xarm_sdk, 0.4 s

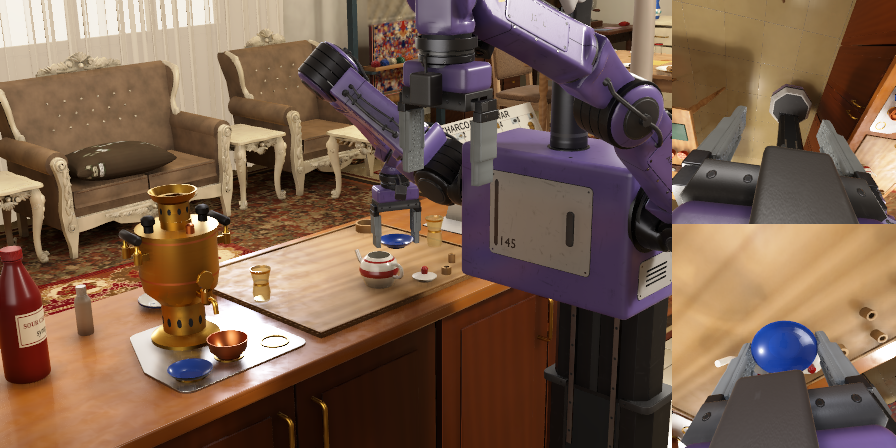R -90 -531 1011, 0 0 -100, -88 47 0, 79. L 560 169 1410, 0 0 -100, 0 -100 0, 94. Base. Camera 1405 888 1684, -65 -70 -29, -73 69 -3
right.set_servo_cartesian([-90.5, -530.6, 1010.6, 180.0, -0.3, -118.2])
right.set_gripper_position(713)
left.set_servo_cartesian([560.0, 169.4, 1409.5, -179.9, -0.1, 0.0])
left.set_gripper_position(850)
base.move(0.0, 0.0, 0.0)

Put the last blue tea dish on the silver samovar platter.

right.set_servo_cartesian([7.9, -526.7, 1037.5, 180.1, -0.1, -103.3])
right.set_gripper_position(691)
left.set_servo_cartesian([560.3, 169.8, 1409.3, -179.9, -0.1, 0.0])
base.move(-0.2, 0.0, 0.0)
